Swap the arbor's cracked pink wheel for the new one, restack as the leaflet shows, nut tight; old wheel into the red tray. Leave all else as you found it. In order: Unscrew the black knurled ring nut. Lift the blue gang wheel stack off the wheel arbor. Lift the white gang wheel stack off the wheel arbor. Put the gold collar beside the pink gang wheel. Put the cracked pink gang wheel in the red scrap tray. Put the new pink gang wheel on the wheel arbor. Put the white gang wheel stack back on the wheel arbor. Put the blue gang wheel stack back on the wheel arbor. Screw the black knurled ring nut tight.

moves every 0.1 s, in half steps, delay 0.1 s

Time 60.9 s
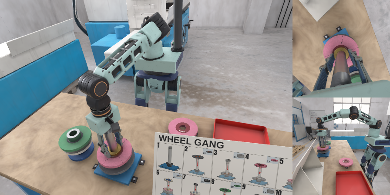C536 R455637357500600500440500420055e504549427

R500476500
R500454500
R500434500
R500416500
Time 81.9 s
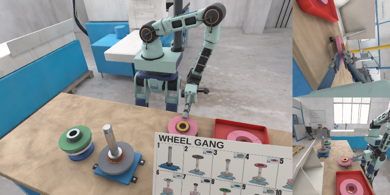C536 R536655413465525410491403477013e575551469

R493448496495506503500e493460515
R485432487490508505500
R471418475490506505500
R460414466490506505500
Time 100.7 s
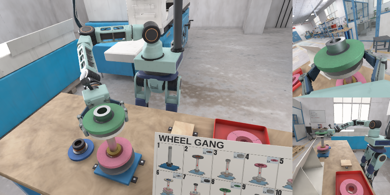C536 R456605355539518410408501461128e411570502

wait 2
R500498503
R497502503
R497504503
R500504503
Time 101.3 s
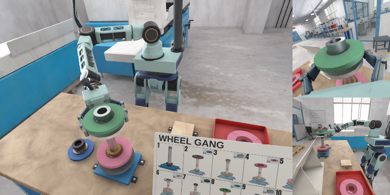C536 R456605355539518410408501461128e411570502

R500502503
R500502503
R500502503
R502502501
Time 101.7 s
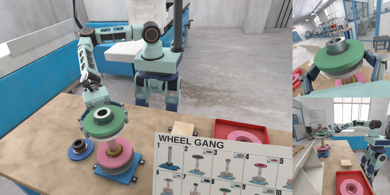C536 R456607355539518410408501461128e411572502

hold
R500496503
hold
hold
R500506503
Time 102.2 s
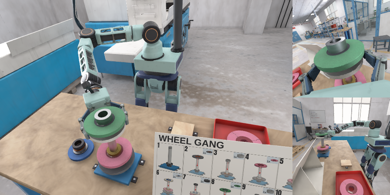C536 R456608355539518410408501461128e411573502

R500520503
R500530503
R503530503
R503532503
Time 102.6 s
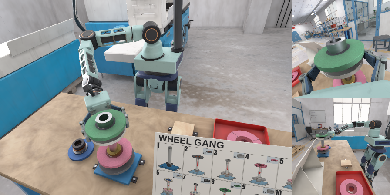C536 R456613355539518410408501461128e411577502

R502534504
R502534504
R503534503
R503542503
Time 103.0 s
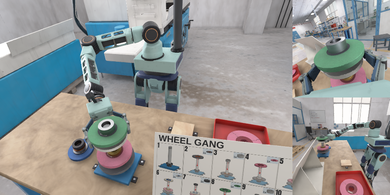C536 R455621355539518410408501461128e411584501

R502552504
R502550504e507534495
R502538504e506528500
R503524505e504516495
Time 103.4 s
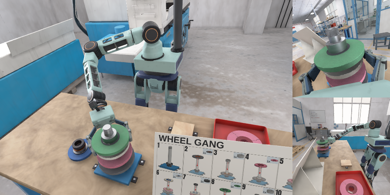C536 R455633355539518410408501461128e413592501

R503518503500500500510e503510497
hold
R502506504
hold
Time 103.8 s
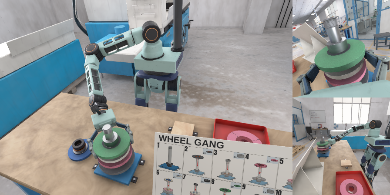C536 R456637355539517410408501460138e413595500

R497506503
R493502515
R487502531
R478500544502500501500
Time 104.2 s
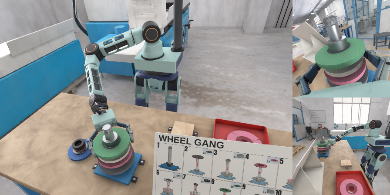C536 R455637356539518410408501461138e413595501

R473500548505498504500
R465500541517494511500
R460502529529488522500
R451500521536484528500
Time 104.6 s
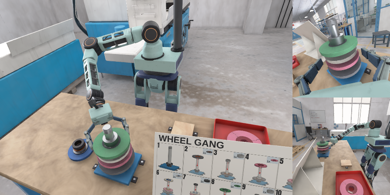C536 R451637365539521410408500460138e411584507

R443498518541484532500
R445498516543484533500e576324394
R447500513544482535500e590360390
R448504511544482535500
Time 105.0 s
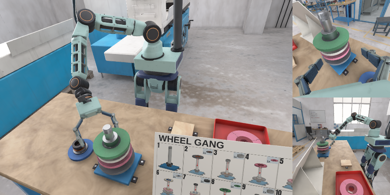C536 R439638370540555427415493448138e419544490

R448506511544484535500
R446510514544484535500
R443514515543484536500
R440518515543484536500
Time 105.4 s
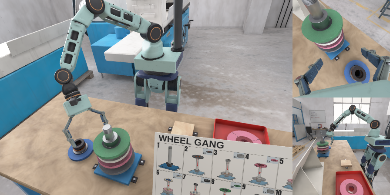C536 R428640374531583454424492435138e437529469

R439522516543484533500
R439524516541484532500
R443524515537484531500
R456520512529488525500
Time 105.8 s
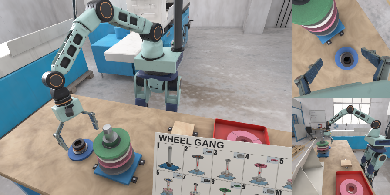C536 R415645377513598484435496424138e448534453

R469514508520492517500
R485508503511496512500
hold
hold
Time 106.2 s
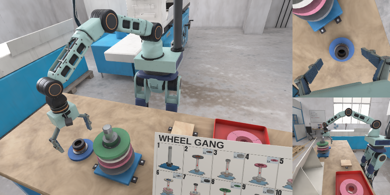C536 R408648379501600500440500420138e452541446

hold
hold
R500500500
hold
R498502499
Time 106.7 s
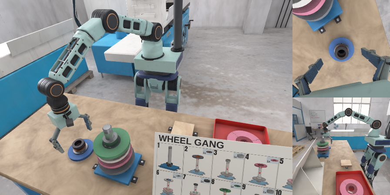C536 R408648379500600500440500420138e453541445

hold
hold
hold
R500514500
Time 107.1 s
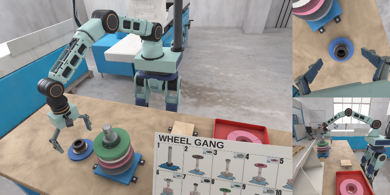C536 R407649379500600500440500420138e452542445

R500528500
R500540500
R498542499
R500548500
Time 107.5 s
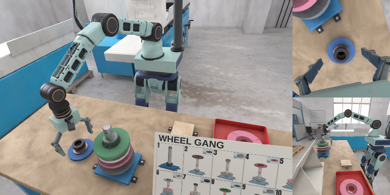C536 R408655379500600500440500420138e452544444

R498546499
R500540500
R500530500500500500460
R500516500500500500460
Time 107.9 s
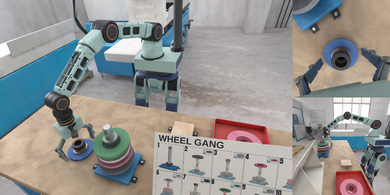C536 R407664379500600500440500420138e451551443

R500504500500500500460
R500500500500500500460
R502502501500500500460
R500502500500500500490
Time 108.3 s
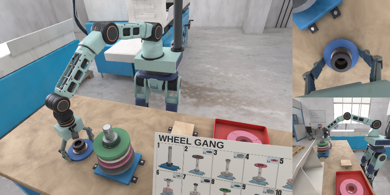C536 R407665379500600500440500420119e451552442

R500502500500500500490
R500496500500494500490
R500486500500488500500
R500476500500478500500
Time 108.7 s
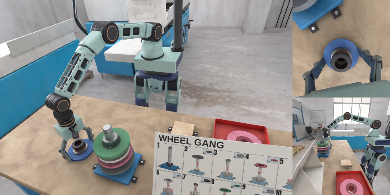C536 R407665379500600500442500418118e451552442

R501464498500472500500
R504454498500462500500
R508442496500454500500
R516426490498444499500e499458520
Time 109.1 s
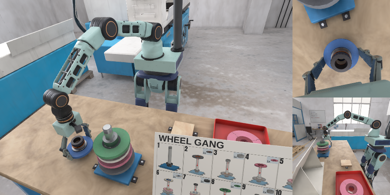C536 R408660379500600501460500409118e450548444

R526412488500438500500e502454520
R533402486500438500500e510450516
R537398484501442498500
R537400484501442498500
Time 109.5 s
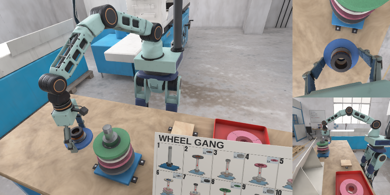C536 R414640376500600500509500400118e452538448

R537406484500442500500
R540404481500440500500
R546402479501438498500
R548406478501436498500
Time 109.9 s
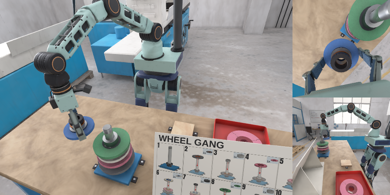C536 R421622373500600500547500412118e456529451

R551416477500436500500
R551428477500436500500
R551442477500434500500
R551456477500434500500
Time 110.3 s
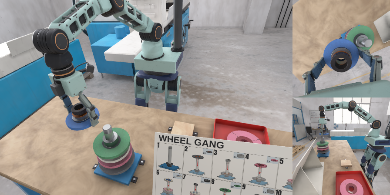C536 R432605368500600500583500444118e460525451

R553466477500434500500
R558480475501436498500
R563492472501438498500
R561506471500442500500
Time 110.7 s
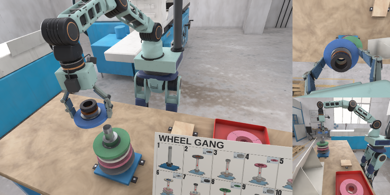C536 R445598362500600501600500497118e464526448

R555514476498448499500
R536520486498468499500
R516522493500488500500
R506512500
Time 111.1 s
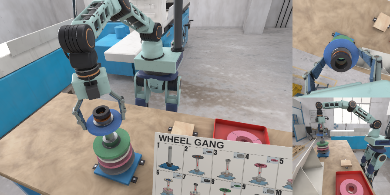C536 R455603357500600500596500528118e468528444

R502500501
hold
hold
hold
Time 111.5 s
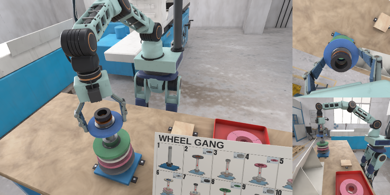C536 R455604357500600501596500529118e468529444

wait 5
R502492501
hold
hold
R500494503
hold
R500498503
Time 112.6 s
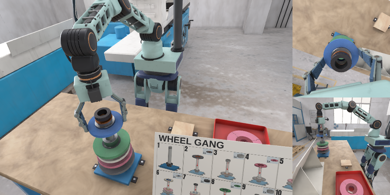C536 R455604357500600501596500528118e468529444

R502504501
R502506501
R502504501
R500502503
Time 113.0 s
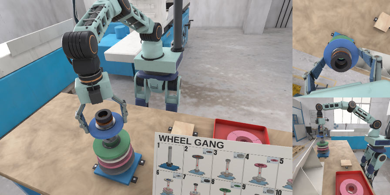C536 R455606357500600501596500528118e468529444

R500502503
R502502501
R502500501e492502504
R500502503e490504502
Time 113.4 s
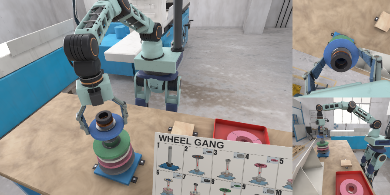C536 R455608357500600500596500528118e468529444

R500494500500500500500
R500494503
hold
hold
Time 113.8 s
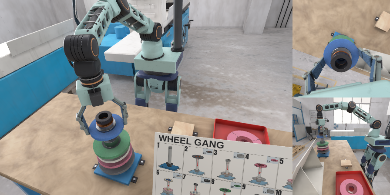C536 R455608357500600500596500528118e466529444

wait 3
R503502503
R503512503
R503520503
R502522501
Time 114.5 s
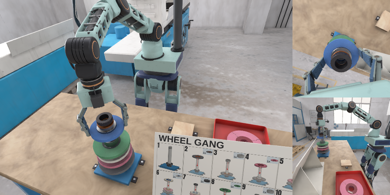C536 R455610357499600500596501528118e466529444

R502524501
R500524503
R502522501
R502518501
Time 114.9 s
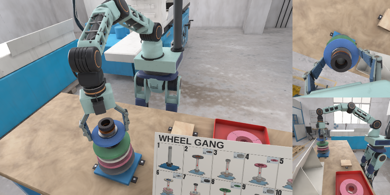C536 R455616357500600500596500528118e466531443

R502514501
R502514501500500500518
R502508501
hold
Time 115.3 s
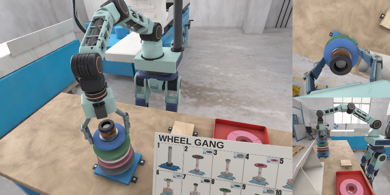C536 R455620357500600500596500528122e465532443

hold
R500500500500492500500
R500494500500450500500
R499484502501408498500
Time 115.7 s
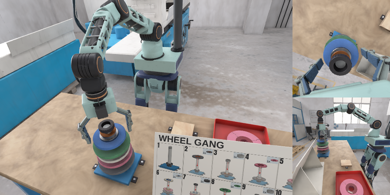C536 R456620357500600500594500535136e465532443

R499474502501386498500
R499468502500382500500
R502470501500384500500
R502472501502384501460
